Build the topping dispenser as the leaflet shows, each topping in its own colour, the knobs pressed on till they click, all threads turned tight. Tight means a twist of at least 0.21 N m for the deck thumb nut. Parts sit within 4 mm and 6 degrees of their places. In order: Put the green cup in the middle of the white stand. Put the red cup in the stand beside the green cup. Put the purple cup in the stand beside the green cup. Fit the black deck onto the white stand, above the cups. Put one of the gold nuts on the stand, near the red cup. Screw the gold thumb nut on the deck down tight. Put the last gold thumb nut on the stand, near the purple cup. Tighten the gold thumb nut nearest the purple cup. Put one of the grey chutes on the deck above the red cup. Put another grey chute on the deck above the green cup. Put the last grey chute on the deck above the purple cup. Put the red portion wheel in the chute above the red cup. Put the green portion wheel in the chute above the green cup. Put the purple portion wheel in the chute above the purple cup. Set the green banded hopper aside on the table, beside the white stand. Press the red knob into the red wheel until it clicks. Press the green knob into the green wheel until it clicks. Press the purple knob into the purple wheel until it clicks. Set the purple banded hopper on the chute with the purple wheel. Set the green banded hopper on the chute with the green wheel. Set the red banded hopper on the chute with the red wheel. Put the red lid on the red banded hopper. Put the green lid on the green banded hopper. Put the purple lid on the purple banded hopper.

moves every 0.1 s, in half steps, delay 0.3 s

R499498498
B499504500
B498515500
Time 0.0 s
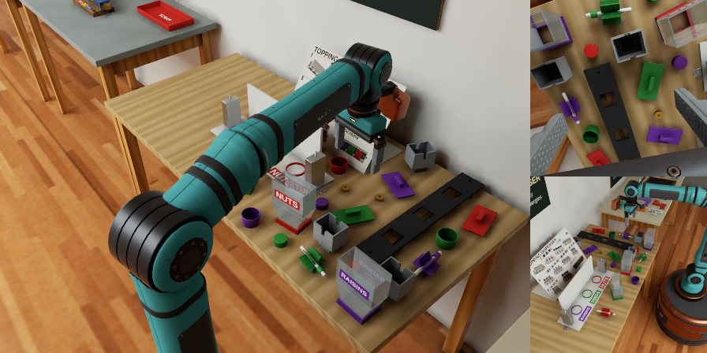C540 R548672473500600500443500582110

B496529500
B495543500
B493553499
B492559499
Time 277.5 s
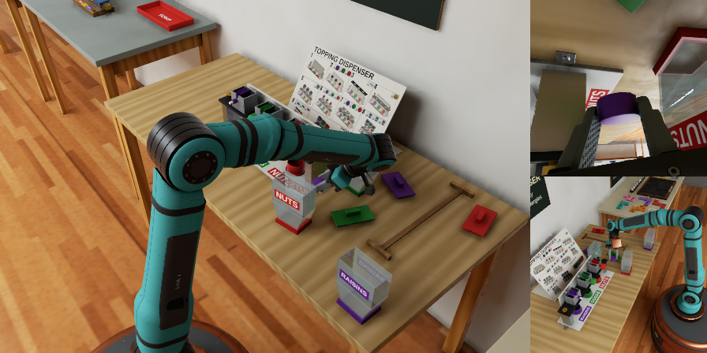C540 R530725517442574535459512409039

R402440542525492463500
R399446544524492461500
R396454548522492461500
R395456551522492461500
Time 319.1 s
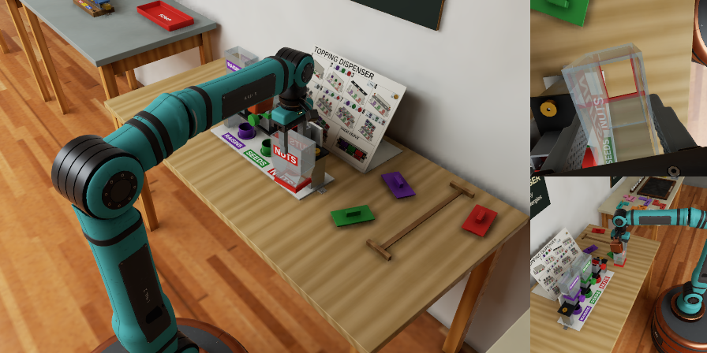C540 R513689515500600500429500430058

R506414597500510500500
R512428605500510500500
R514452609500508500500
R518476604502506499500
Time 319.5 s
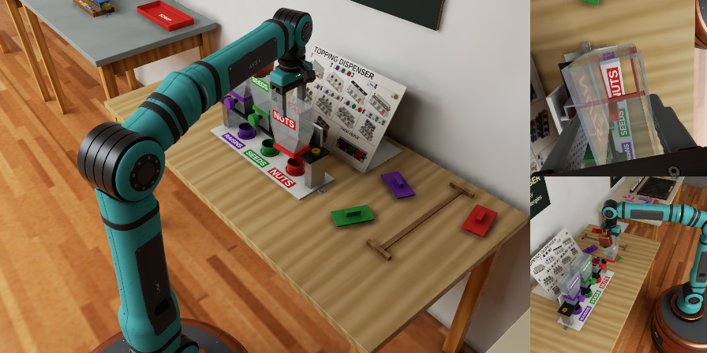C540 R513673529500600500426500433058

R516500587502504499500
R512516564502504499500
R508526535
R502528512
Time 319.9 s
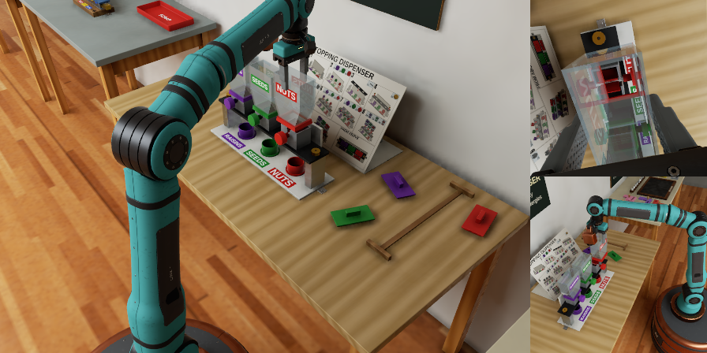C540 R516663551500600500422500438058

R500518500
hold
hold
hold
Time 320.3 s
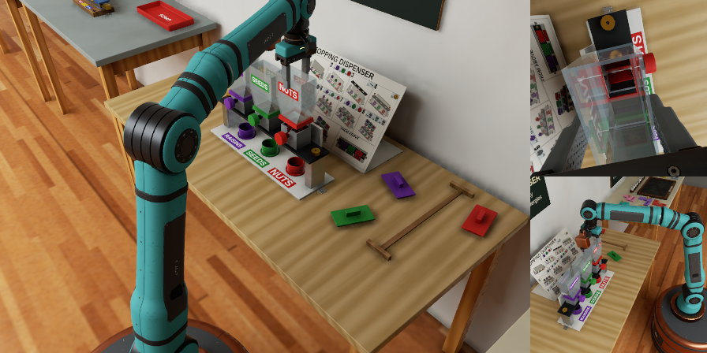C540 R517668557501600500421501439058

hold
hold
R500496496
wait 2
R500498496
R502502495501500502500
R502506495
R500508496
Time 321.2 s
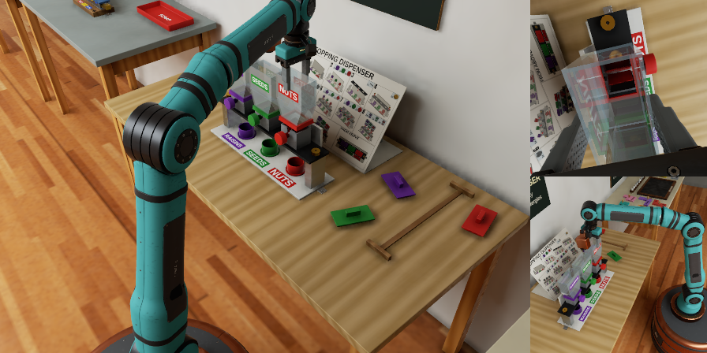C540 R517669557501600500421501439058

R498508496
R498508496
R501508497
R501508497
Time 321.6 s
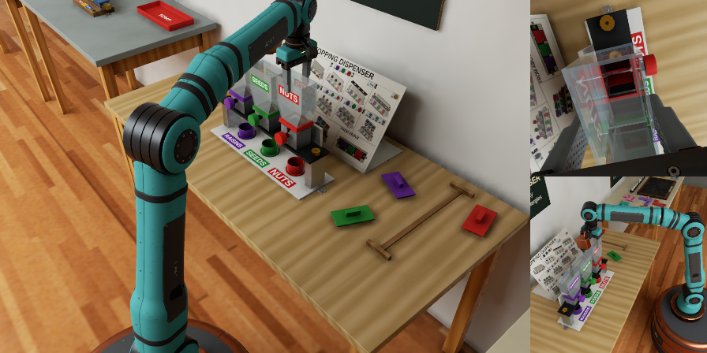C540 R517671557500600500421500439058

R501508497
R498508496
R498508496
R498508496
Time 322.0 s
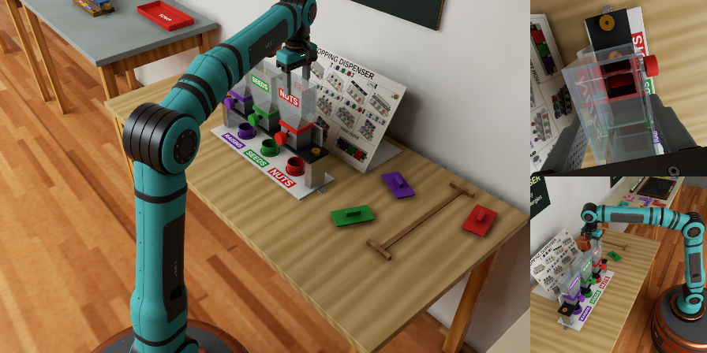C540 R517673557500600500421500439058

R501506497
R501502497
hold
hold
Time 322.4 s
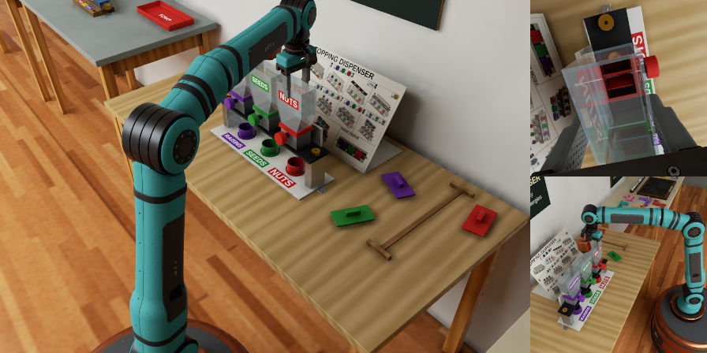C540 R517675557500600500421500439058

R501500497500500500510
hold
hold
R498498496
hold
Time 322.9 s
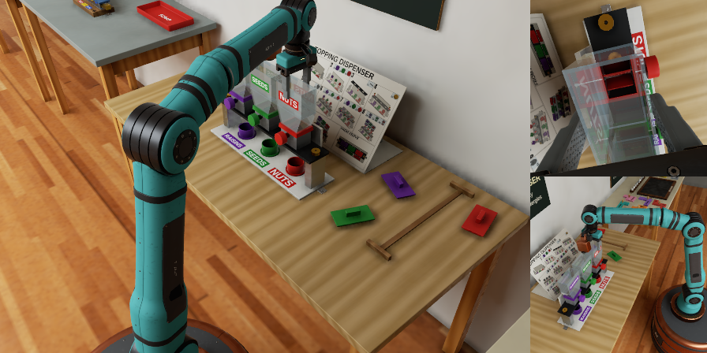C540 R517675557500600500421500439068

hold
hold
R500482496
R500466496
R500444496
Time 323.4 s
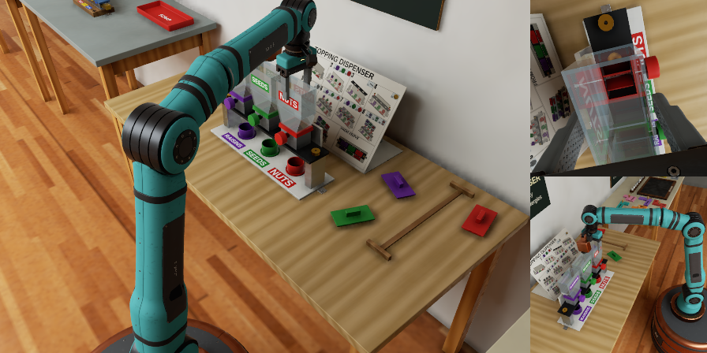C540 R517676557500600500421500439068

R503432494
R519426485
R539432472500500500488
R569450455
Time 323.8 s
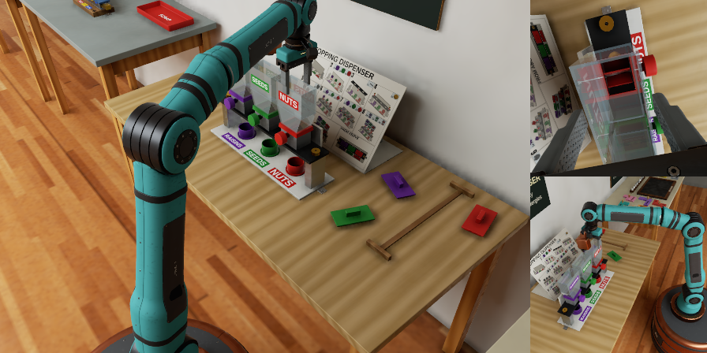C540 R517669557500600500421500439068

R590468444
R607492437
R611508437
R612526438500498500500
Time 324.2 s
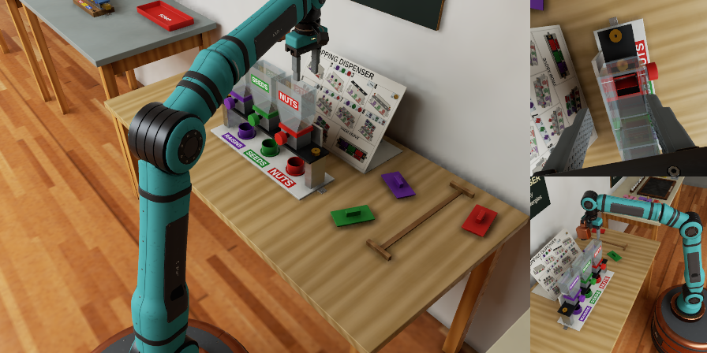C540 R526659552500600500421500439056

R610538439500496500500
R610546442499494498500
R606550444499494498500
R604552445499494498500
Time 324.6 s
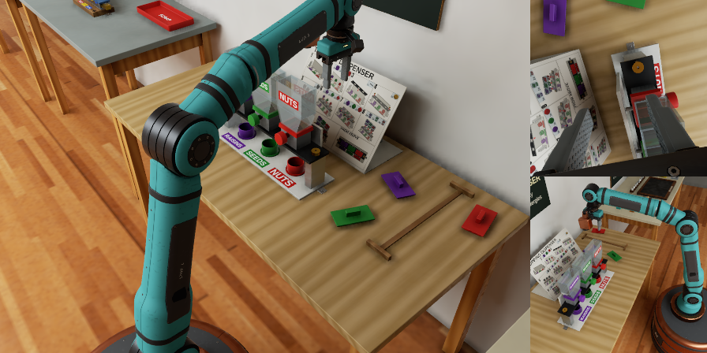C540 R546661541499600501421500438056

R604556445499494498500
R603558446499492498500
R602558449
R600560450500494500500
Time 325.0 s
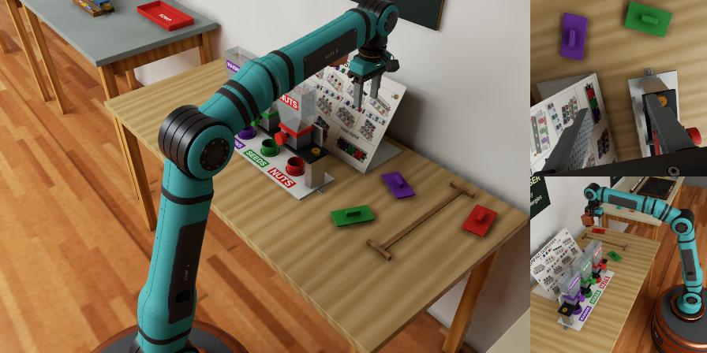C540 R565670531499600500424500435056

R602562449500494500500
R602562449499492498500
R600564450499492498500
R598564451499492498500
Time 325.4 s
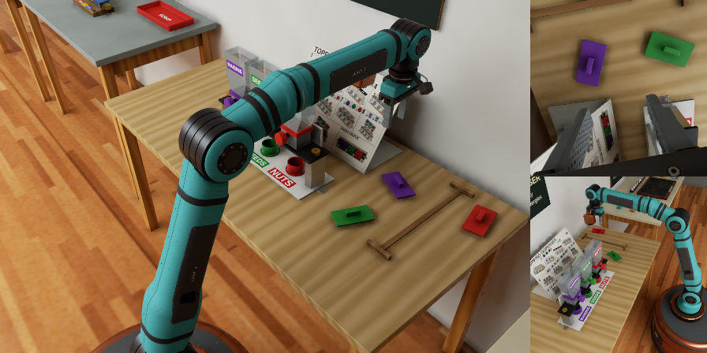C540 R584681522499600500427500432056

R598566451
R599566452501494497500
R598566453502494499500
R599568452500492500500
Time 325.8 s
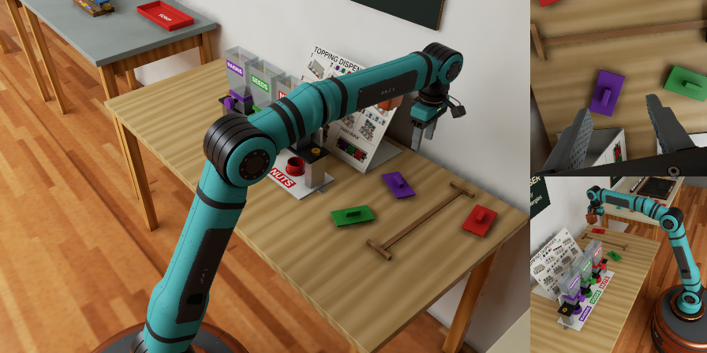C540 R602693513499600500430500429056

R598568453499492498500
R596572454499494498500
R594570455499494498500
R590574455500494500500
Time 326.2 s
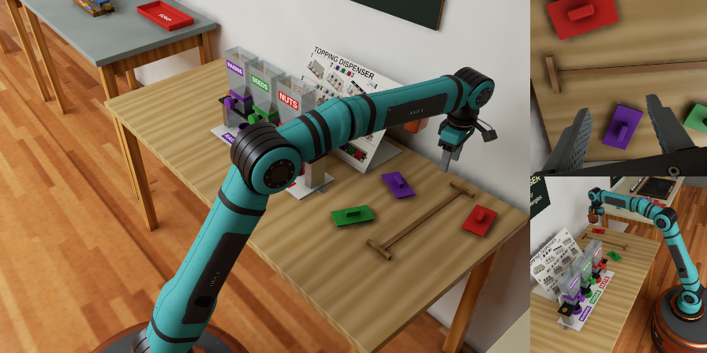C540 R620706505499600500433500426056

R583574459499494498500
R565572469
R547566477
R526554488
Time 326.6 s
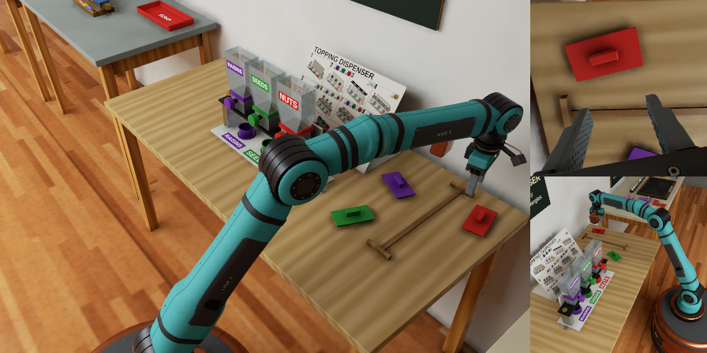C540 R638720497499600500436500423056

R509540495
R500522500
hold
hold
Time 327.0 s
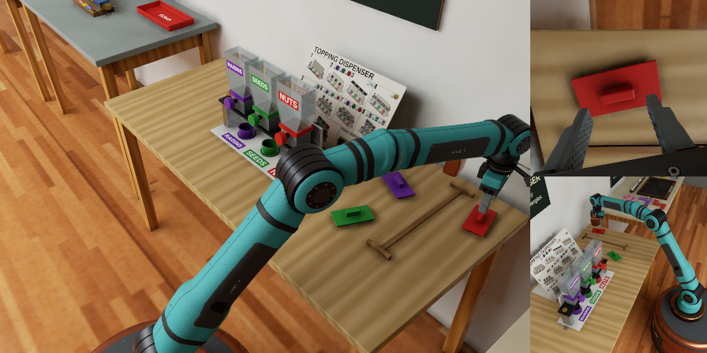C540 R646732493500600500437500422056

hold
hold
hold
R496496502
R495496503
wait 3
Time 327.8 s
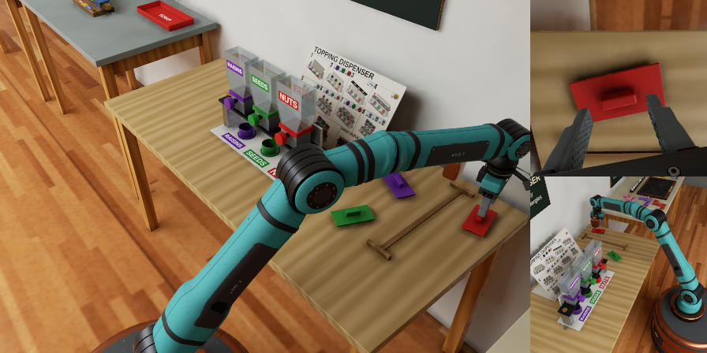C540 R646734493500600500437500422056

R496504502
R496512505
R496526505500498500500
R496538505
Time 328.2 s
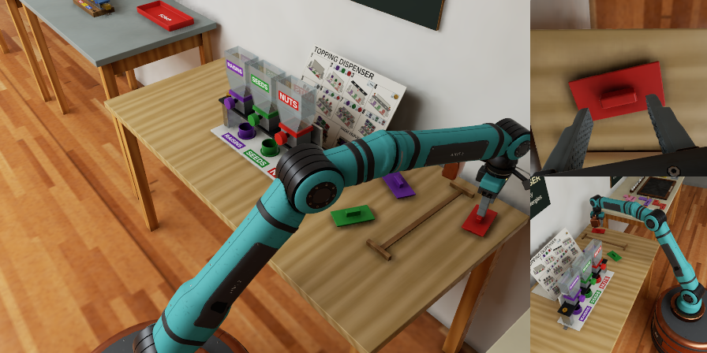C540 R646734493500600500437500422056

R497542504
R496540502
R496528502
R498516501
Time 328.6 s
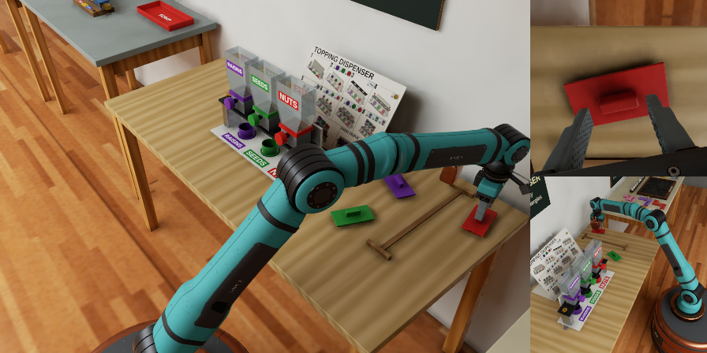C540 R646739494500600500438500422056

R498504501
hold
R497498499500500500460
R497496499500500500460
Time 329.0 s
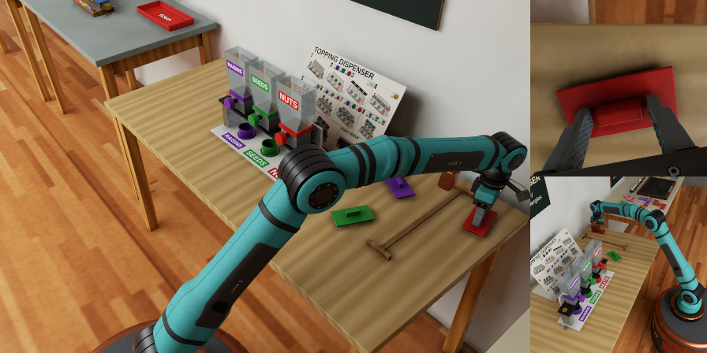C540 R645745494500600500438500422056

R497498499500500500460
R498496501500500500490
R498496501500500500490
R498496501500500500490
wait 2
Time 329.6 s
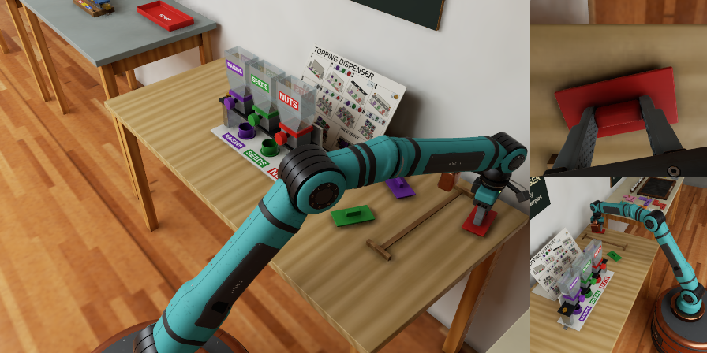C540 R645745494500600500438500422043

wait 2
R498482501
R496466502
R487440505500502500500
R474422507500508500500
R450408514500516500500
R431402520500524500500
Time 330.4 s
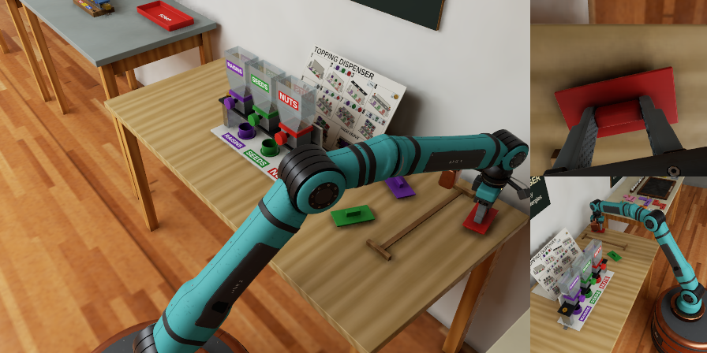C540 R645742494500600500438500422043

R415404524500534500500
R409406525500540500500
R405412527500542500500
R402414529500544500500
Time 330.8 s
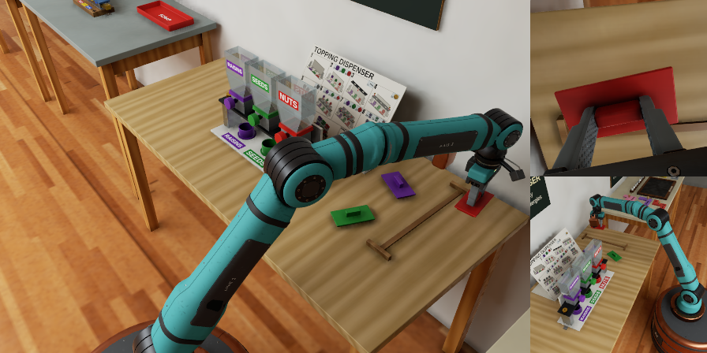C540 R638728496500600500431500427043

R402416529500544500500
R400418530500544500500
R401420532500544500500
R399422533500544500500
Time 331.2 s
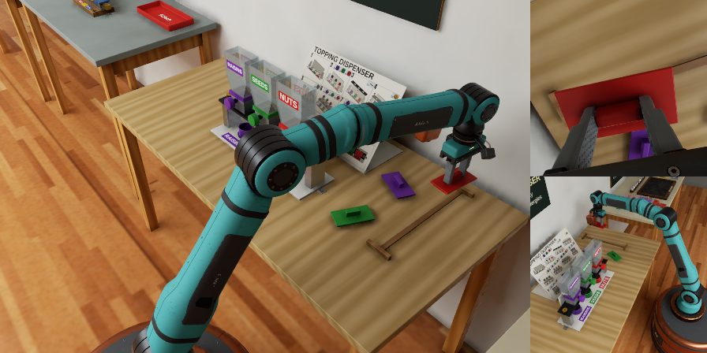C540 R620711502500600500413500451043

R397420533501544502500
R398422535501544502500
R399424537500544500500
R399426540500544500500
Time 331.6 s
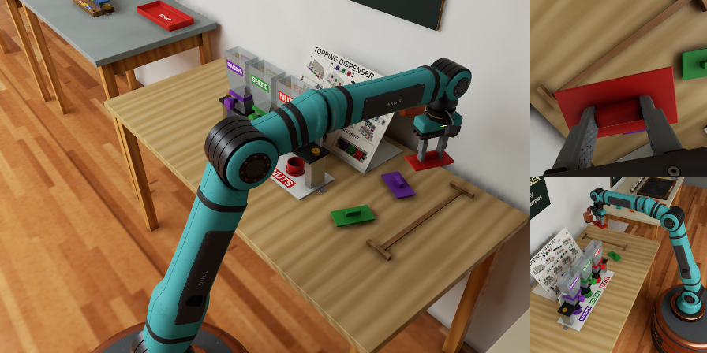C540 R602697507500600500403500476043

R398426542500544500500
R397428545502544499500
R397434550500544500500
R399436553500544500500
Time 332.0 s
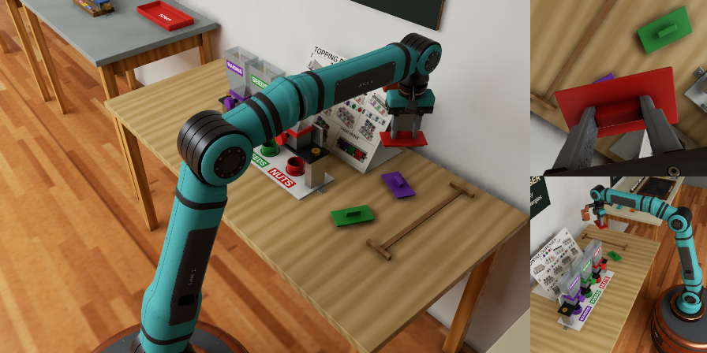C540 R584684514500600500400500504043

R399442558501544502500
R401444561503544501500
R398446563503544501500
R399450565500544500500
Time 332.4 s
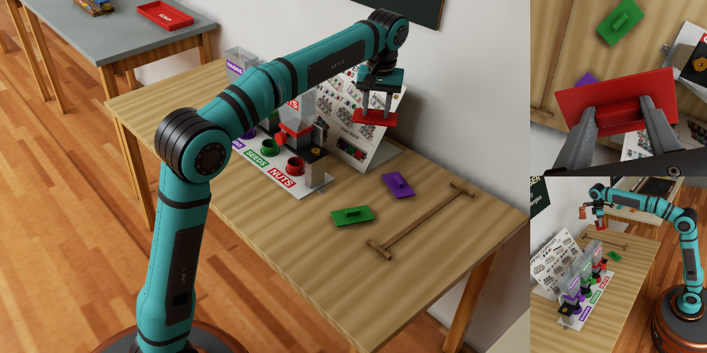C540 R566672523500600499405500531043

R398452567500544500500
R399456569500544500500
R399458569501540502500
R401464568501536502500
